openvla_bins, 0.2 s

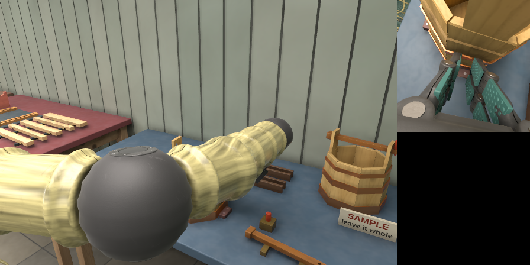R 89 166 841, -42 69 58, 55 -32 77, 19. Camera 563, -3 -93 -37

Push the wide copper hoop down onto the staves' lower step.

132 117 122 128 128 128 44
